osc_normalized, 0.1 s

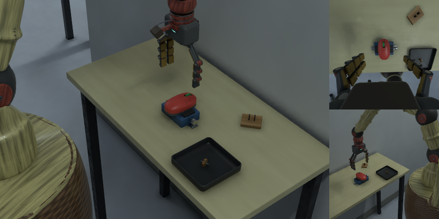R 617 -81 156, 1 0 -100, -34 -94 0, 120. Camera -457 -736 1063, 64 42 -64, 55 -83 0

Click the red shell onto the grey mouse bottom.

[0.001, 0.002, 0.006, 0.000, 0.000, 0.000, -0.82]
